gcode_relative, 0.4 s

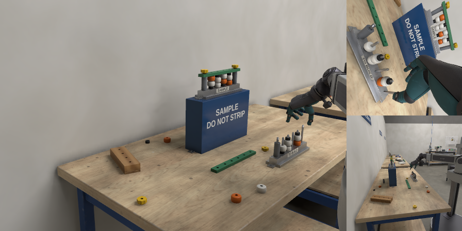R 282 -592 138, 0 -42 -91, 100 0 0, 49, tips 15 8 124, 17 89 122, 4 55 112, -11 41 102, -20 37 85. Base. Camera 209 807 526, 39 -88 -27, -91 -41 0

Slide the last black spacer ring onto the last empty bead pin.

G91 G1 X0.0 Y0.0 Z0.0 A0.0 B0.0 C0.0 S93.1
M100 (thumb) -0.1 -5.5 -1.1
M100 (index) 2.8 4.9 -1.6
M100 (middle) 1.0 20.0 0.9
M100 (ring) 0.3 32.3 1.8
M100 (little) -4.3 40.0 0.5
